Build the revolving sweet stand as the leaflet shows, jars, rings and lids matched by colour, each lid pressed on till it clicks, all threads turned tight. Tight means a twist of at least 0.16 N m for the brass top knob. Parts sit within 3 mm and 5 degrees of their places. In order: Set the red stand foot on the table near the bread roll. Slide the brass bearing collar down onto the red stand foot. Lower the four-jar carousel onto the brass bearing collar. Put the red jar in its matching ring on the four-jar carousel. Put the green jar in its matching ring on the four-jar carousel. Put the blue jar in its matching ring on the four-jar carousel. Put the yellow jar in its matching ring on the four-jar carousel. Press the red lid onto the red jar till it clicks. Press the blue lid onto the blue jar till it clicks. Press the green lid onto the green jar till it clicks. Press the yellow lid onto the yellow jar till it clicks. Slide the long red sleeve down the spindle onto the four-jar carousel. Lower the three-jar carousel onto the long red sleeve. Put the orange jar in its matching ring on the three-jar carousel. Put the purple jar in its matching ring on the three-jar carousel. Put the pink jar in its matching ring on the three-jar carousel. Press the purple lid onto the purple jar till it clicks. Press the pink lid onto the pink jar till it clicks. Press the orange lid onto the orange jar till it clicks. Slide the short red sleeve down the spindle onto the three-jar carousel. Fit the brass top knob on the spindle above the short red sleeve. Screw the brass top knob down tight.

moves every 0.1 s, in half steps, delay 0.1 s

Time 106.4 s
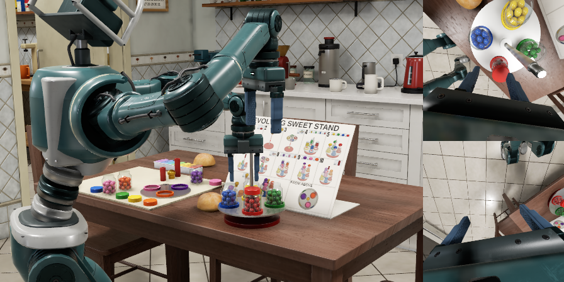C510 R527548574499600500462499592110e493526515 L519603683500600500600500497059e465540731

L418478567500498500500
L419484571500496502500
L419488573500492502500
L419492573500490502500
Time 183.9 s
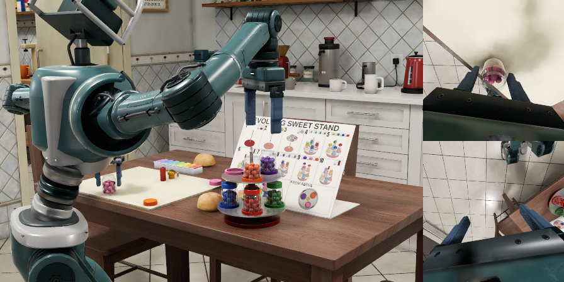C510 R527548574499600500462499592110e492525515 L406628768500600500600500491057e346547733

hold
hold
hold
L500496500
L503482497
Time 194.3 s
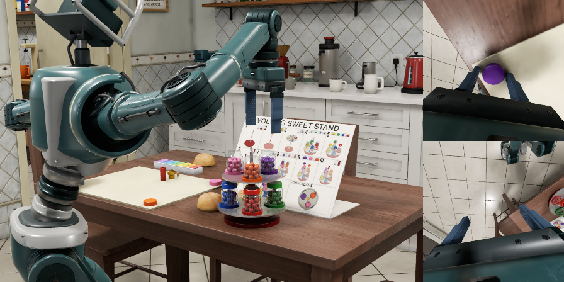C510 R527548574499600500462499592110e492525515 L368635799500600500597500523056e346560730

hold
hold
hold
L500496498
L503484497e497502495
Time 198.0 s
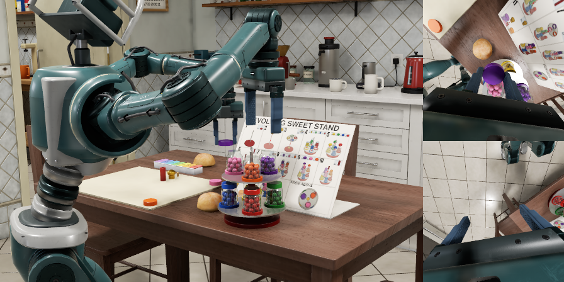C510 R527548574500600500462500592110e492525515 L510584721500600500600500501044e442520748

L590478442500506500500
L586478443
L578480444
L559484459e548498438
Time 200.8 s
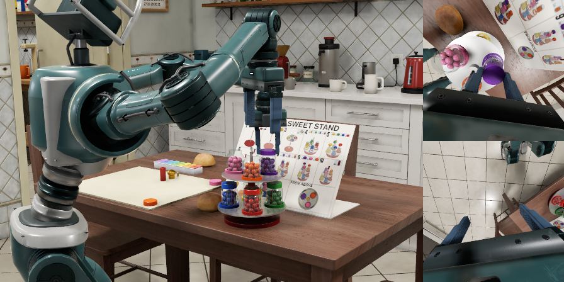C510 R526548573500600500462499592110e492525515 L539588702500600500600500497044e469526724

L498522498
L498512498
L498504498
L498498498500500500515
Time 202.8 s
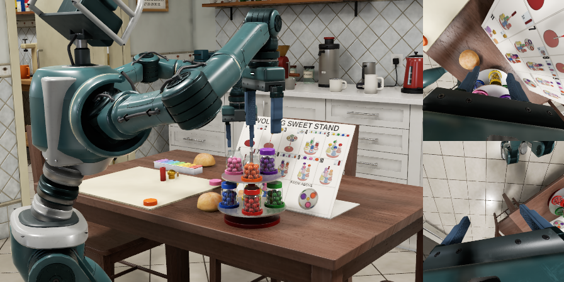C510 R527548574499600500462499592110e492525515 L519590738500600500600500497059e446526747

L453538588e451516529
L454542590
L458546589
L460550590
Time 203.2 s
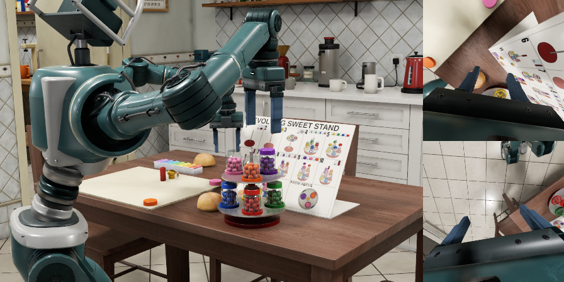C510 R527548574499600500462499592110e492525515 L508599757500600500600500497059e436529753

L466552589
L470554590e493528506
L476556587e506530501
L480560586e520534496
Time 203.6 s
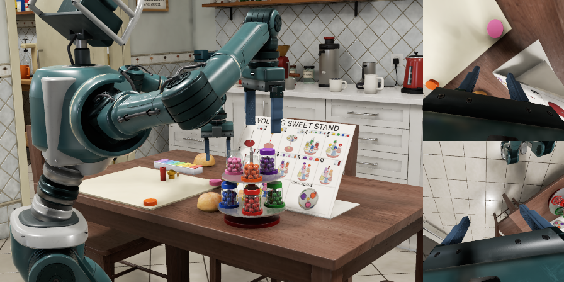C510 R527548574499600500462499592110e492525515 L501610776500600499600500497059e431536756

L487562583
L494558575502500502500
L499546553
L503530534
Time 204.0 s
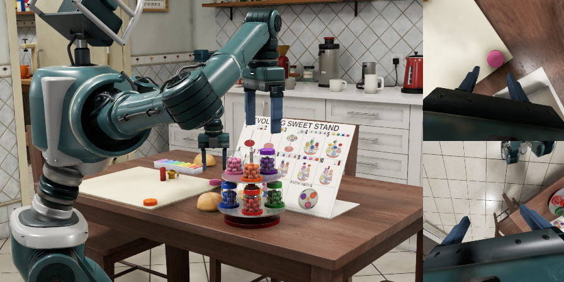C510 R527548574499600500462499592110e492525515 L498623793499600499600500497059e438545753

L504514518
hold
hold
hold
L500514498
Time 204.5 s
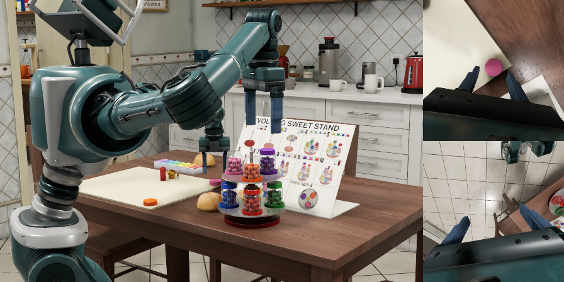C510 R527548574499600500462499592110e492525515 L499625796500600500600500497059e443550749

L499528496
L501536496
L502536498
L502530498
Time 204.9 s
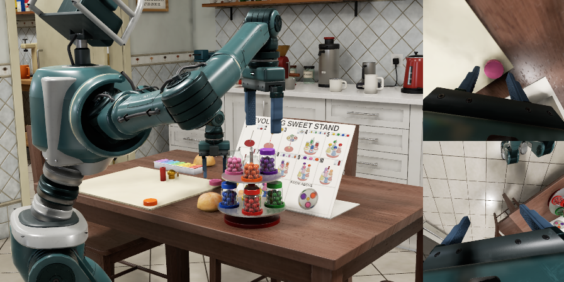C510 R527548574499600500462499592110e492525515 L499630795500600500600500497059e445553748

L500522500
L500512500
hold
hold
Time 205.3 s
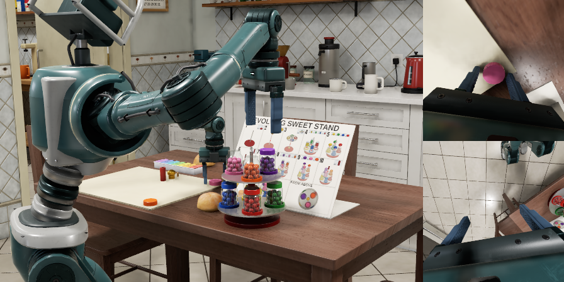C510 R527548574499600500462499592110e492525515 L499635795500600500600500497059e447557746

L500500500500500500475
hold
hold
hold
hold
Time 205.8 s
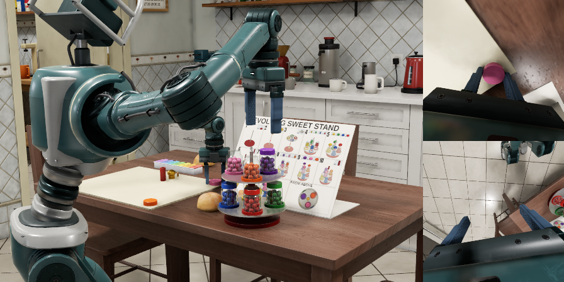C510 R527548574499600500462499592110e492525515 L499635795500600500600500497045e447557746

hold
L500496500
L502480500
L501458496
L503434477
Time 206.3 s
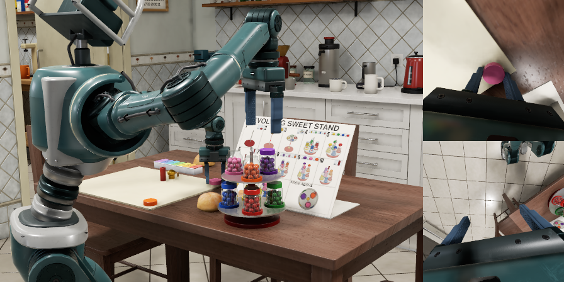C510 R527548574499600500462499592110e492525515 L499633795500600500600500497045e446556747

L507420456e446426536
L510418434e453428529
L511426420498500500500e465440518
L514436411
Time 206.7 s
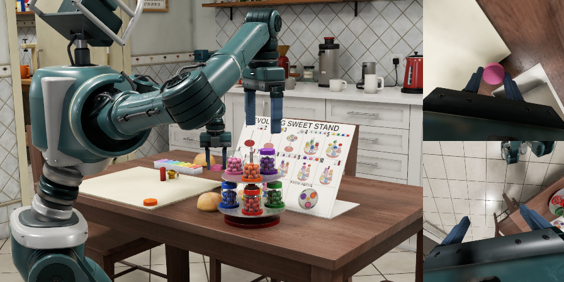C510 R527548574499600500462499592110e492525515 L500618786500600501600500497045e436542754

L516442404
L515448401
L517450400
L517454398e507468492
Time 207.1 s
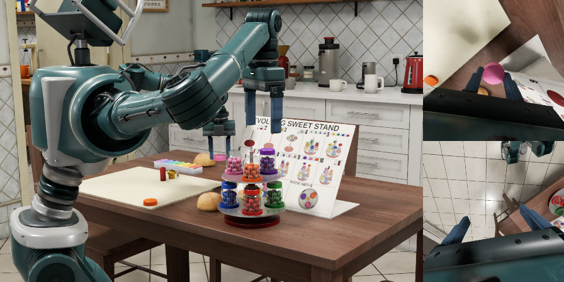C510 R527548574499600500462499592110e492525515 L504605767500600501600500497045e432533755

L517456398e514466489
L517458398
L517458398498500500500
L515458399
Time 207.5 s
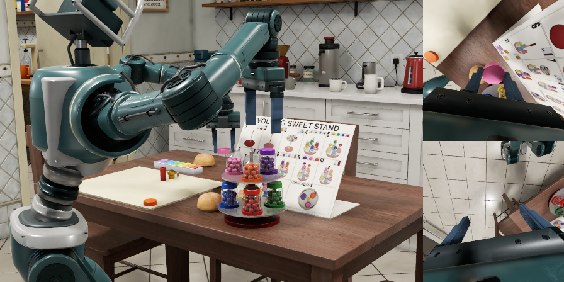C510 R527548574499600500462499592110e492525515 L507595745500600501600500497045e435527753

L515456399e534470476
L515456399e537468472
L515456401e538470469
L516458404e540474467
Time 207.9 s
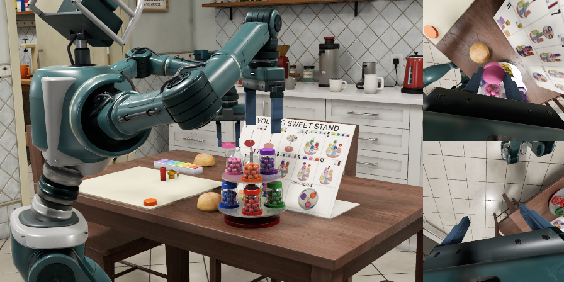C510 R527548574499600500462499592110e492525515 L511586723500600500600500497045e441521749

L514460413e538474465
L510470434
L507478456
L503490477
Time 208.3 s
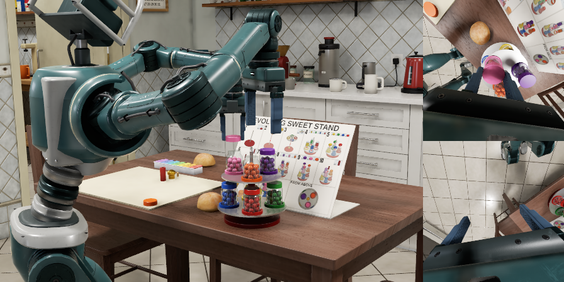C510 R527548573499600500462499592110e492525515 L514578705500600501600500497045e449516742

hold
hold
hold
hold
L500516502
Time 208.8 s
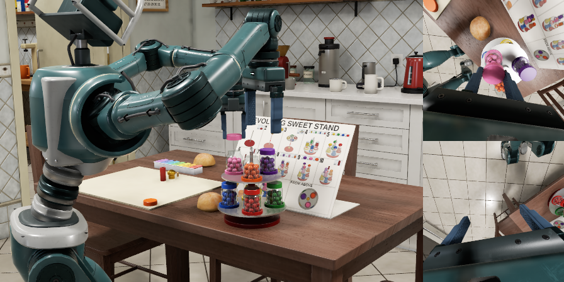C510 R527548574499600500462499592110e492525515 L514576702500600500600500497045e451515740

L500530502
L500538500
L500534500
L500528500
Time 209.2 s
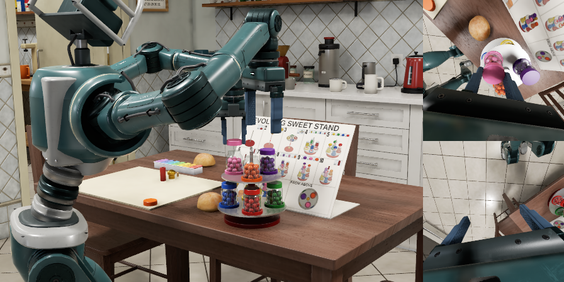C510 R527548574499600500462499592110e492525515 L514581703500600500600500497045e451518741

L500522500
L500520500
L500520500e500502500
L500520500
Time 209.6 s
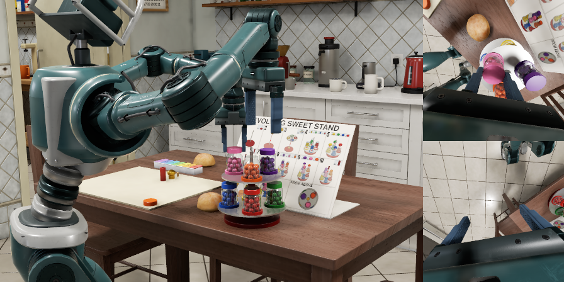C510 R527548574499600500462499592110e492525515 L514587703500600500600500497045e452521741

L500520498
L500528500
L500534500
L502534498
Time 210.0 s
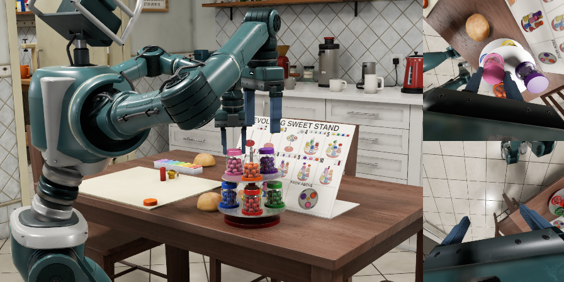C510 R526547574500600500462499592110e492525515 L514588703501600501600499497045e452520741

L502532498
hold
hold
L502522498
L502512498
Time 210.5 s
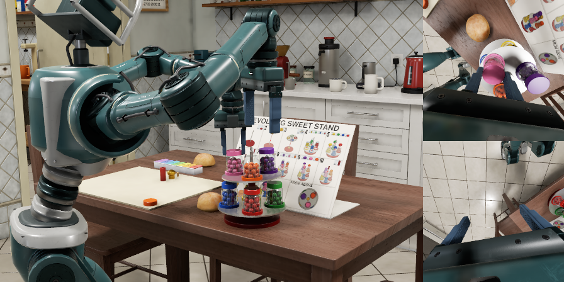C510 R526548573500600500462499592110e492525515 L514588703501600501600499497045e452521741

L502504498
L502498498498502500514
L502496498
hold
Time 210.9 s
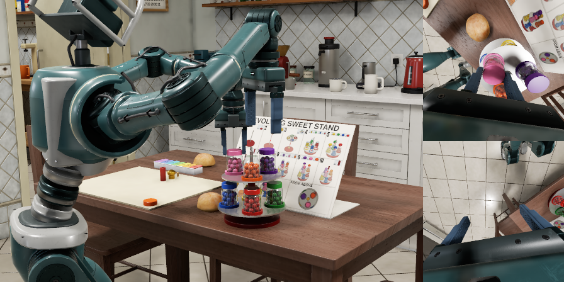C510 R527548574499600500462499592110e492525515 L514588703500600500600500497051e452521741

hold
L500498500
L498486502
L495472503
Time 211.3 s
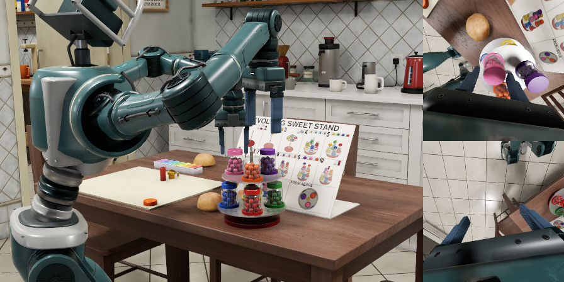C510 R527548574499600500462499592110e492525515 L514588703500600500600500497059e452521741

L476470511
L454478522e458484525
L429492534e435490541
L415508541e420502548
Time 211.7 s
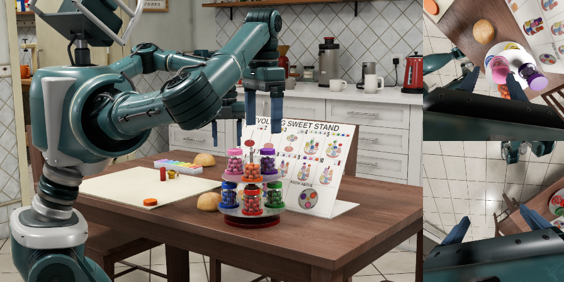C510 R527548574499600500462499592110e492525515 L507582706500600500600500497059e446518744

L407526544
L409536542
L412546539
L416554537
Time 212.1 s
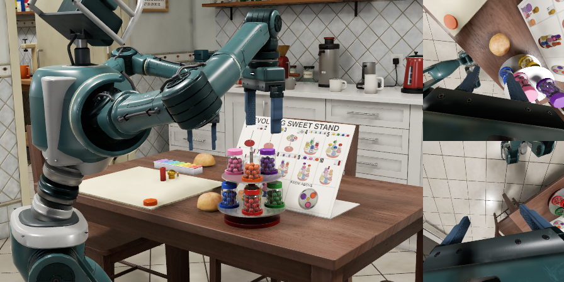C510 R527548574499600500462499592110e492525515 L488588715501600500600499497059e428521754

L418560536
L422562535
L424566535
L426568536
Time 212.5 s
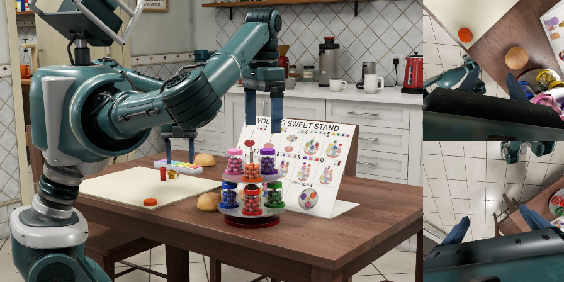C510 R527548574499600500462499592110e492525515 L470601722501600500600499497059e410530760

L429570534
L429572534
L433568531
L439560530
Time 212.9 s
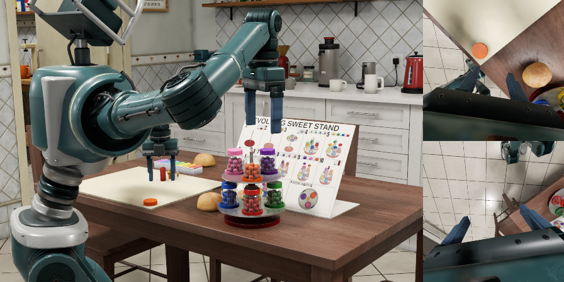C510 R527548574499600500462499592110e492525515 L455616729500600500600500497059e392539760

L454546522
L471530517
L485516507
L495506503
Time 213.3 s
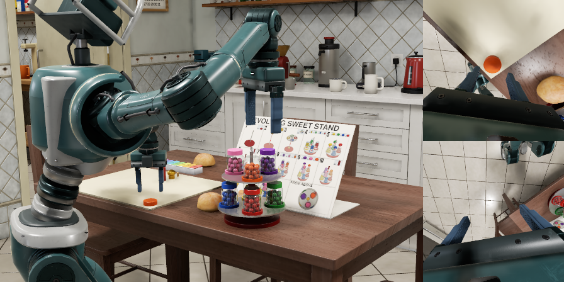C510 R527548574499600500462499592110e492525515 L446625733500600500600500497059e381542757

hold
hold
L500512502
L501528504
L501536504
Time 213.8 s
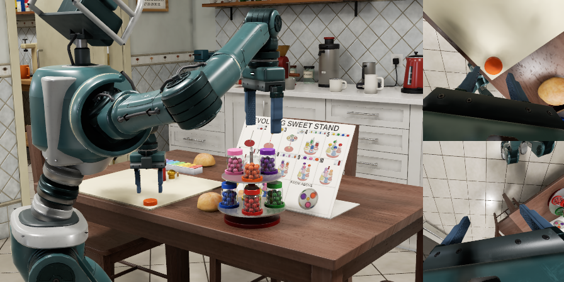C510 R527548574499600500462499592110e492525515 L446626734500600500600500497059e381542757

L500538500
L498532500e513506501
L500522500e508506500
L500512500e506504501
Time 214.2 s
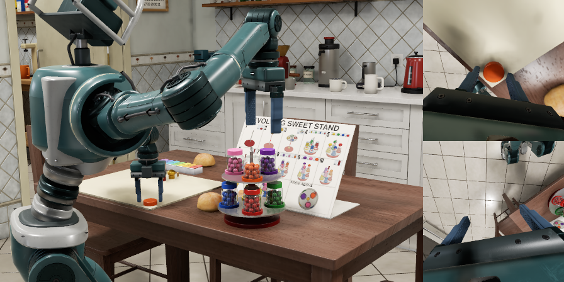C510 R527548574499600500462499592110e492525515 L446634734500600500600500497059e385543758

L500504500e502502500
hold
L500498500500500500475
hold
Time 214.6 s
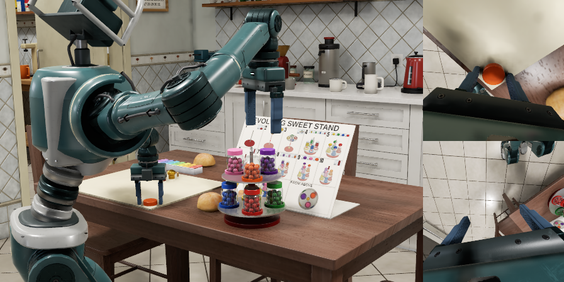C510 R527548574499600500462499592110e492525515 L446635734500600500600500497059e385544758

L500500500
hold
L500498500
L500480500
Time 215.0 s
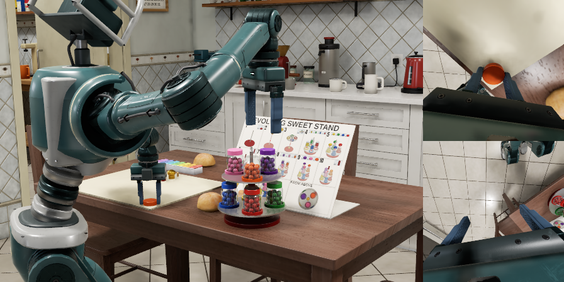C510 R527548574499600500462499592110e492525515 L446635734500600500600500497045e385544758

L505456497
L519436484
L536424468
L553424454
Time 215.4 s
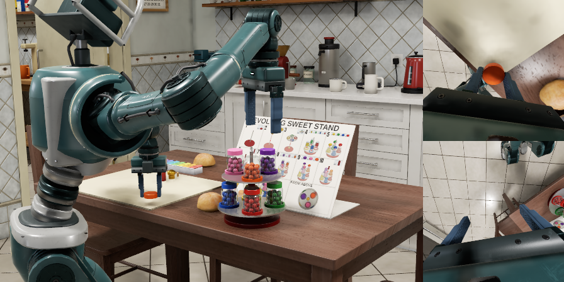C510 R527548574499600500462499592110e492525515 L447627733500600500600500497044e383543758

L565430443
L570438438
L576444433
L577448432
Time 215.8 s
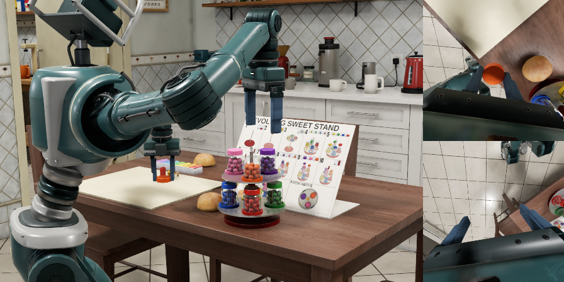C510 R527548574499600500462500592110e492525515 L461611722500600501600500497044e399540760

L578448434e614466486
L578450436
L580450436
L583452437
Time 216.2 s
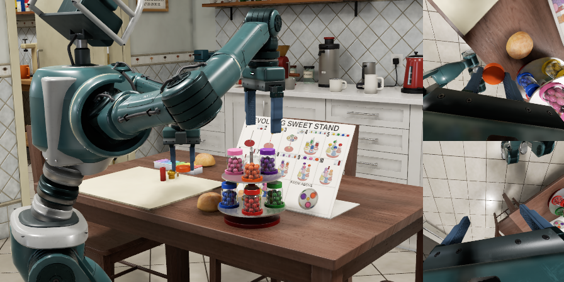C510 R527548574500600500462500592110e492525515 L477600708500600501600500497044e424533758

L585452439
L586452443e587472449
L589454446e580472444
L591454450e577478438
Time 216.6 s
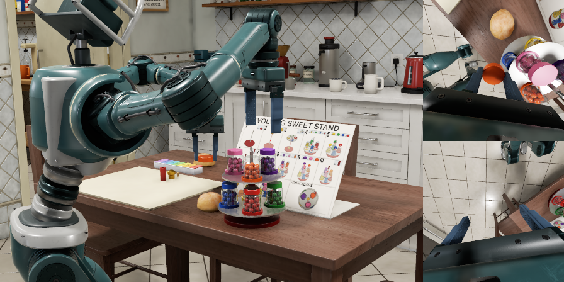C510 R527548574499600500462500592110e492525515 L495590695500600500600500497044e444528748

L592456454e570482436
L591460458e562484436
L586466463e556488435
L568476475e540492448
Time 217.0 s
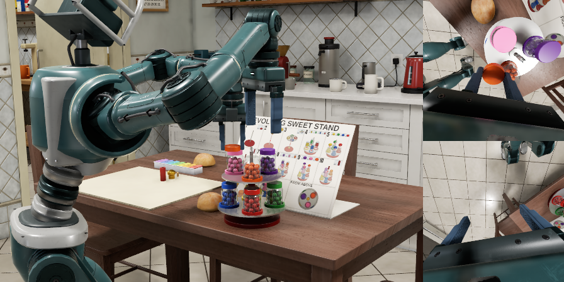C510 R527548574499600500462500592110e492525515 L515580685499600500600501497044e460523735

L546484486
L523494495
hold
L500500500
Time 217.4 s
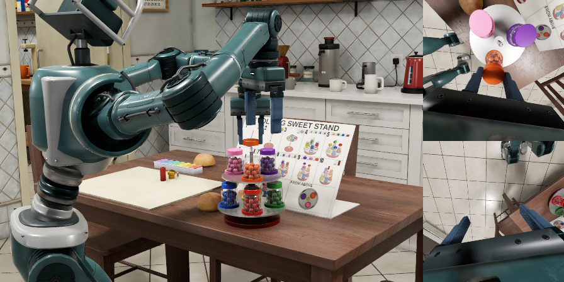C510 R527548574500600500462499592110e492525515 L526577681500600500600500497044e467522726

hold
L500502500
L500516502
L502530502
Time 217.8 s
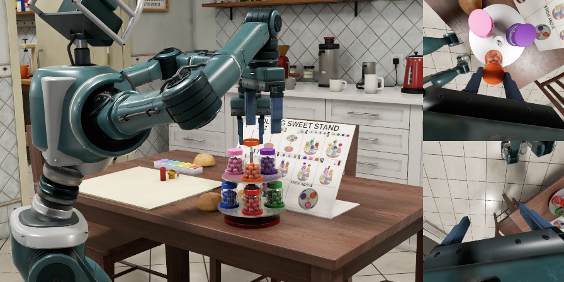C510 R527548574499600500462499592110e492525515 L526577681500600500600500497044e467522726

L502534500
L500532498
L500526500
L500522500
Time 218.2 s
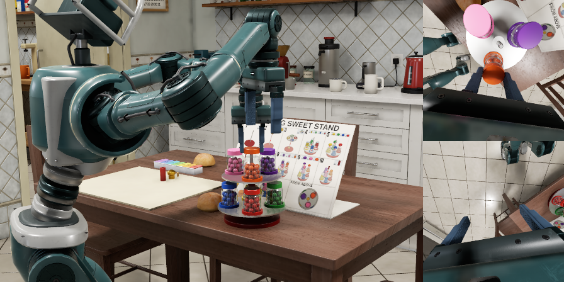C510 R527548574499600500462499592110e492525515 L526583681500600500600500497044e467526726

L500520500
L500518500
L500518500
L500520500
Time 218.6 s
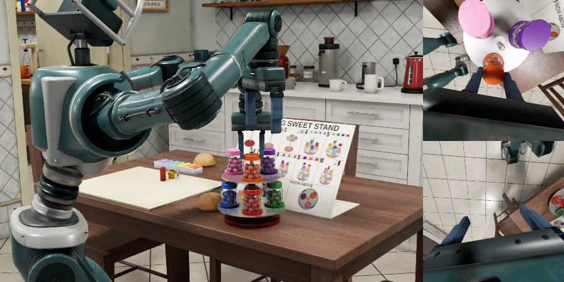C510 R527548574499600500462499592110e492525515 L526588681500600500600500497044e468528727

L500526502
L498530502
L499530504
hold
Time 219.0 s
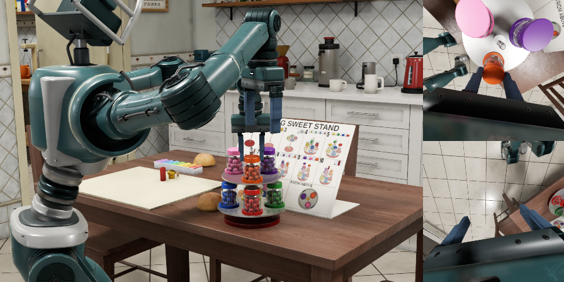C510 R526548573500600501462499592110e492525515 L526588680501600500600499497044e468529727

hold
L499520504e500502500
L499510504e498494500
L499502504
L499496504500500502514
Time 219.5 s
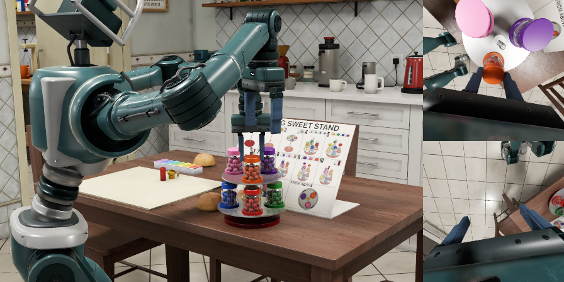C510 R527548573499600500462499592110e492525515 L526588680501600500600499497044e468528726

L498494502
hold
hold
L500498500
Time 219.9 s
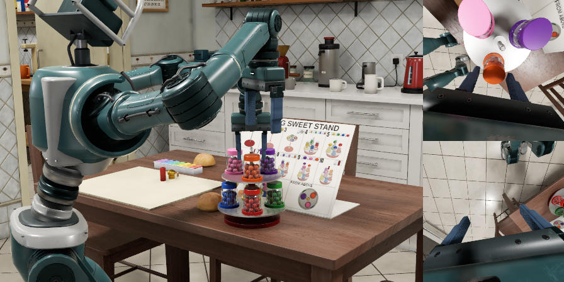C510 R527548574499600500462499592110e492525515 L526588681500600500600500497058e467527727

L500484502
L495470507
L482464529504504499500
L467468554508508498500
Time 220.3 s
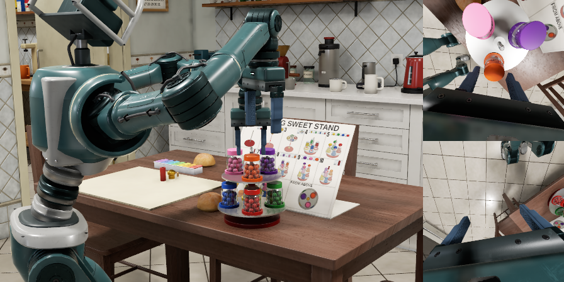C510 R527548574499600500462499592110e492525515 L525583682500600500600500496058e467526727

L456474579510510500500
L446482593512514499479e437482561
L444492600512514499500e430486562
L442500602512514499500e425498561
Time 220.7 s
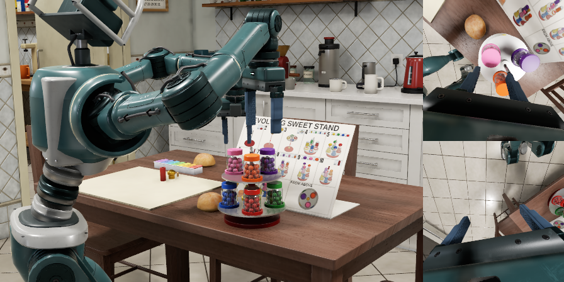C510 R527548574499600500462499592110e492525515 L515578699502600508599499487052e457522738

L444508602512514499500e422508558
L444512602514514497500e419510552
L446516602514514497500e416512547
L448520601514514497500e415516541
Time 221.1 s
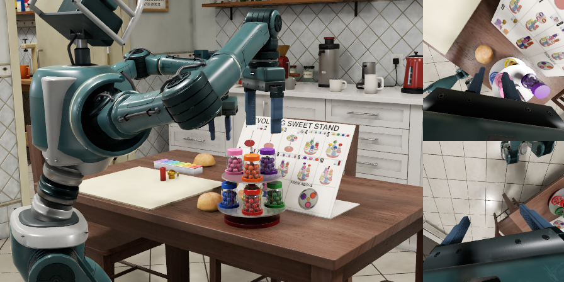C510 R527548574499600500462499592110e492525515 L503580721505598517597499477037e440523750

L448524599512514497500e413522535
L448526599512514497500e412524529
L448528599514514497500
L449530597514514497500
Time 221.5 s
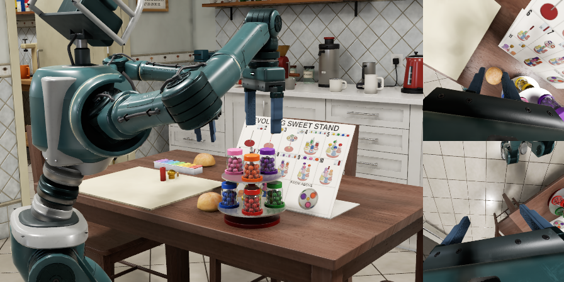C510 R527548574499600500462499592110e492525515 L491586742509596525594500467037e420527758

L447532597513514495500
L449534595511514496500
L449536595511514496500
L449536597513514493500
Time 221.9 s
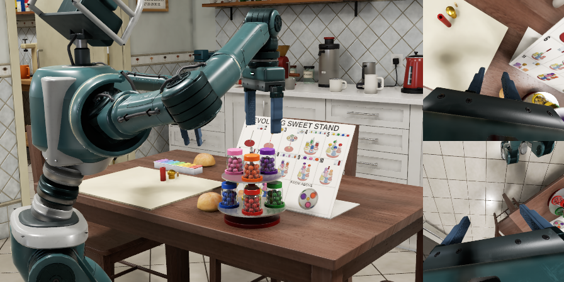C510 R527548574499600500462499592110e492525515 L480593763515594532590500457037e401534760

L449538597513514493500
L449538595511514494500
L450538593511514494500
L448540593511514494500
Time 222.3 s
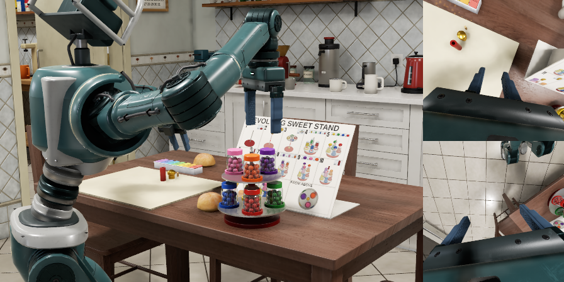C510 R527548574499600500462499592110e492525515 L469601783523590537585500448037e384540758

L448542591511514494500
L448540591511514494500
L451538586509512494500e473510487
L453538578507508494500e483510489
